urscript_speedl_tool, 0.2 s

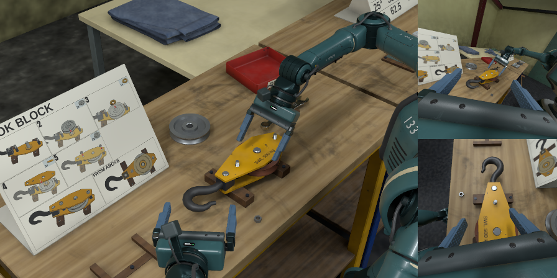R 123 878 1052, -41 83 -38, -81 -14 57, 94. L -18 735 693, 13 7 99, 99 -7 -12, 110. Base. Camera 996, 0 63 78, 100 0 0

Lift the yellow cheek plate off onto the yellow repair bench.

speedl(in_tool([-0.086, 0.051, -0.017, -0.06, 0.38, 0.82]), a=5) # right
rq_move(1) # right
speedl(in_tool([0.000, 0.000, 0.000, 0.00, 0.00, 0.00]), a=5) # left
rq_move(0) # left
set_base([0.000, 0.000, 0.00])
